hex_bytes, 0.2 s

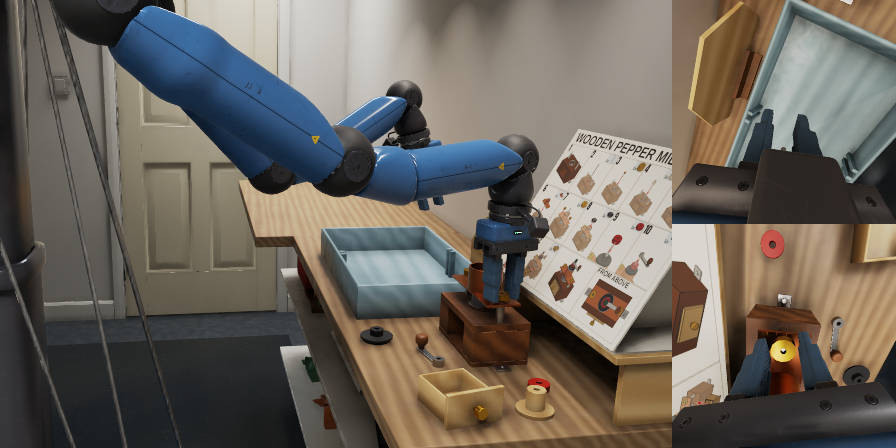R 283 379 1137, -1 100 0, -89 -1 -47, 33. L 207 303 1495, 30 96 -2, -88 26 -39, 25. Base. Camera 505, 1 23 97, 100 -2 0

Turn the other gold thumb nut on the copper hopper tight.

8028037FC8037F42B4A56800800800800800800BA9800800800
